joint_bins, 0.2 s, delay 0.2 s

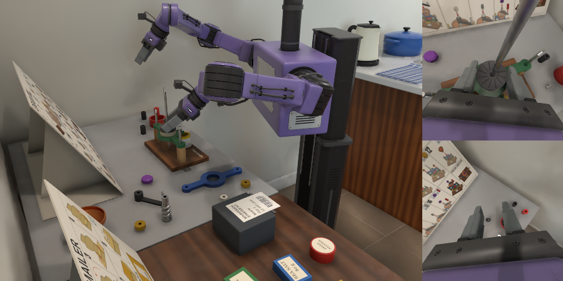R joints 106 56 102 111 -66 -125 -65, 549 -264 296, 57 -23 -79, -38 -93 0, 37. L joints 109 22 71 126 -105 -95 -44, 473 -8 121, 77 -10 -64, -12 -99 0, 55. Torso joints 647. Base. Camera 489 1142 613, -13 -89 -44, -99 16 -2

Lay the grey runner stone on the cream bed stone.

111 132 123 139 101 154 115 100 135 129 131 138 138 120 136 208 128 128 128 128
